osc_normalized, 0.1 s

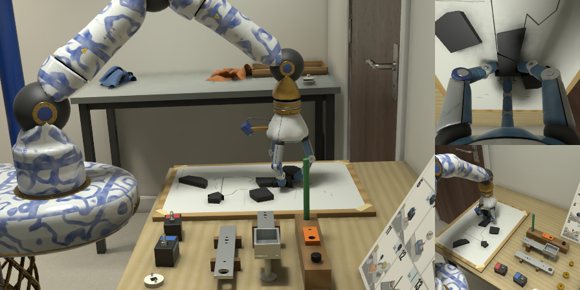R 565 108 21, -1 2 -100, 47 88 1, 37, tips 0 -29 147, 25 14 147, -19 11 144. Base. Camera 495 -1090 454, -7 96 -28, 100 6 -5

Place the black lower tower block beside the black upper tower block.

[-0.019, -0.023, 0.057, 0.011, -0.009, 0.056, 0.36, 0.000, 0.000, 0.000, 0.000, 0.000, 0.000, 0.000, 0.000, 0.000, 0.000, 0.000, 0.000]
